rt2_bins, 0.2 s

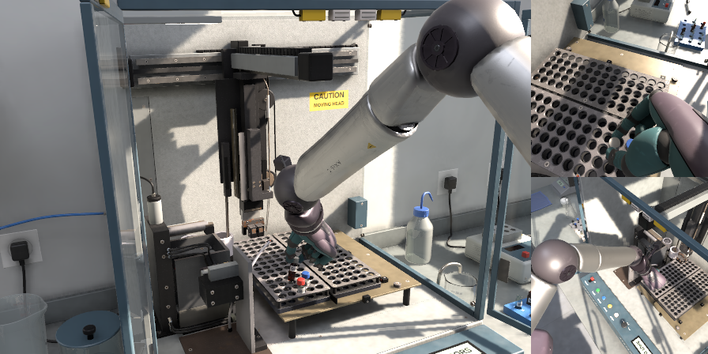R 508 508 77, 19 53 -82, 74 -63 -24, 4, tips 15 33 124, 16 58 126, 7 45 62, -10 43 56, -22 42 51. Camera -308 236 496, 89 36 -28, 37 -93 -3

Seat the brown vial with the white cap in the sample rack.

0 128 128 127 128 128 128 255 128 128 128 128 128 128 128 128 128 128 128 128 128 128 128
